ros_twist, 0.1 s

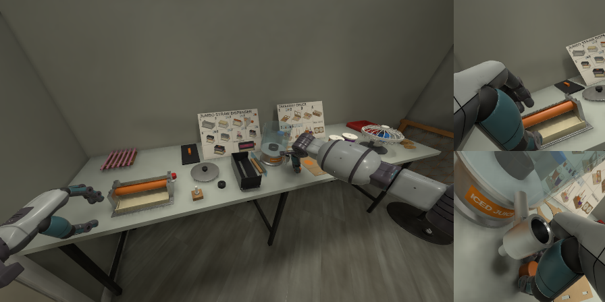R 791 -610 23, -12 -22 -97, 87 -49 0, 24, tips 22 36 152, 31 77 154, 6 83 155. L 598 274 208, 49 -30 -82, -86 1 -51, 46, tips 21 -24 153, 30 -91 155, 6 -91 154. Base. Camera 230 -24 588, 81 -23 -54, -27 -96 0

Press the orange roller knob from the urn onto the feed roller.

right_twist: {linear: {x: -0.007, y: 0.012, z: 0.120}, angular: {x: 0.00, y: 0.00, z: 0.00}}
right_gripper: {position: 0.009}
right_thumb: {thumb_x: 0.000, thumb_y: 0.000, thumb_z: 0.000}
right_index: {index_x: 0.000, index_y: 0.000, index_z: 0.000}
right_middle: {middle_x: 0.000, middle_y: 0.000, middle_z: 0.000}
left_twist: {linear: {x: 0.000, y: 0.000, z: 0.000}, angular: {x: 0.00, y: 0.00, z: 0.00}}
left_gripper: {position: 0.047}
left_thumb: {thumb_x: 0.000, thumb_y: 0.000, thumb_z: 0.000}
left_index: {index_x: 0.000, index_y: 0.000, index_z: 0.000}
left_middle: {middle_x: 0.000, middle_y: 0.000, middle_z: 0.000}
cmd_vel: {linear: {x: 0.000, y: 0.000}, angular: {z: 0.00}}
